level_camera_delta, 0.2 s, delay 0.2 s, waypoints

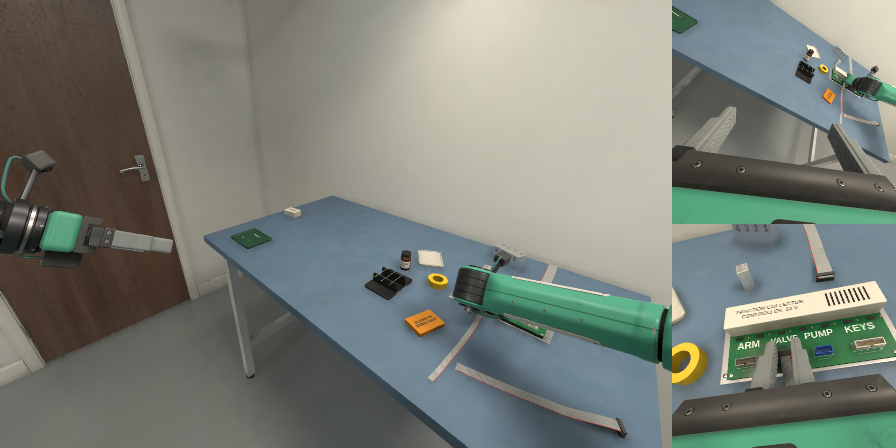R 399 473 576, 56 60 57, 71 0 -70, 17. L -304 215 392, 62 51 60, 78 -30 -55, 110. Base. Camera 510, 0 41 91, 100 0 0

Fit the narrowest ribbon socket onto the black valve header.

R501505500499500501483 L501500501500500500500 B500500501
